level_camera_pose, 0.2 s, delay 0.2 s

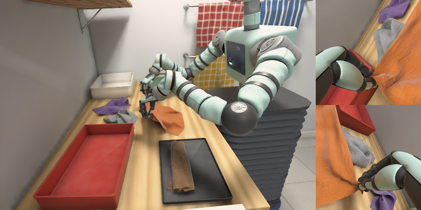R -83 378 957, -13 99 -1, -79 -11 -60, 0, tips 13 35 106, 19 43 106, 3 38 105. L -67 379 702, -12 99 -1, 95 11 -29, 0, tips 11 -32 105, 14 -43 105, 3 -40 105. Base. Camera 1258, -2 43 90, 100 5 0
R479595489487599499421489440000t500500500i500500500m500500500 L483595426488599499595511471000t500500500i500500500m500500500 B500500500

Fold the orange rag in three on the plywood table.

R483580489479598499422482440000t503533484i496479489m502491494 L488580425479598498593519468000t504482493i502512495m501505497
